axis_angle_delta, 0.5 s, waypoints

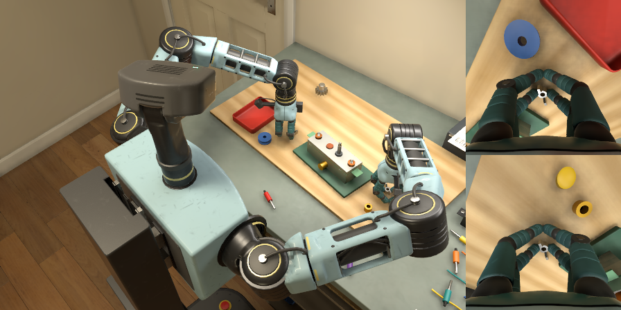R 544 -182 28, 0 0 -100, -64 77 0, 0, tips 19 -8 131, 19 7 130, -19 15 131, -19 -14 131. L 509 177 29, 0 0 -100, 76 65 0, 0, tips 19 7 130, 19 -7 130, -19 -15 131, -19 13 131. Base. Camera -168 -531 1033, 37 56 -75, 77 -63 -9

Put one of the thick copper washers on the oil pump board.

right position: 0.0 0.0 0.0; rotation: 0.34 -0.91 0.26 0.1; gripper: 2.7; thumb: 0.0 -1.3 0.1; index: 0.0 1.5 0.1; middle: 0.0 0.7 0.0; ring: 0.0 -0.8 0.0
left position: 0.0 0.0 -0.1; gripper: 2.7; thumb: 0.0 1.4 0.1; index: 0.0 -1.5 0.1; middle: 0.0 -0.6 0.0; ring: 0.0 0.9 0.0
base: 0.0 0.0 0.0
